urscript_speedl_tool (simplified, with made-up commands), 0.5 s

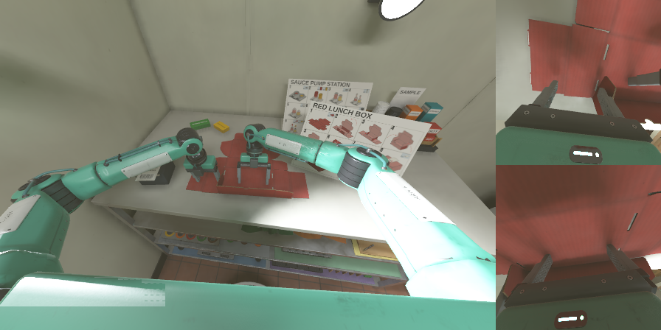R 24 580 438, -2 89 -46, 100 0 -5, 110. L -167 551 427, 11 99 4, 99 -10 -9, 80. Base. Head 3 47. Camera 598, 0 74 68, 100 0 0

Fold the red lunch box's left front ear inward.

right: speedl(in_tool([0.001, 0.001, 0.000, 0.00, 0.00, 0.00]), a=5)
right: rq_move(0)
left: speedl(in_tool([-0.049, 0.087, 0.023, -0.01, -0.19, 0.00]), a=5)
left: rq_move(70)
set_base([0.000, 0.000, 0.000])
set_head([0.00, 0.00])
